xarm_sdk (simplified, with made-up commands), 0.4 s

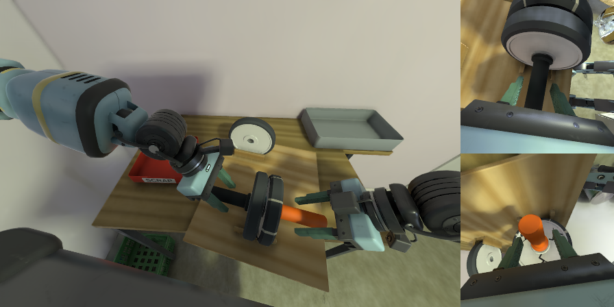R 387 -117 808, 6 68 -73, -100 8 -1, 60. L 402 59 802, -4 -54 -84, -100 9 0, 55. Base. Head 12 49. Camera 234 15 1158, 65 13 -75, 20 -98 0
right.set_servo_cartesian([386.7, -116.8, 807.8, -179.4, 42.9, -94.0])
right.set_gripper_position(465)
left.set_servo_cartesian([402.4, 58.8, 802.1, -179.7, -32.9, -95.2])
left.set_gripper_position(424)
base.move(0.0, 0.0, 0.0)
head.move(11.5, 48.7)

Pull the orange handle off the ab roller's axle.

right.set_servo_cartesian([387.5, -110.1, 801.6, -179.1, 42.9, -93.8])
right.set_gripper_position(0)
left.set_servo_cartesian([401.8, 53.4, 795.3, -179.7, -32.9, -95.2])
left.set_gripper_position(0)
base.move(-0.1, 0.1, 0.0)
head.move(11.4, 48.7)
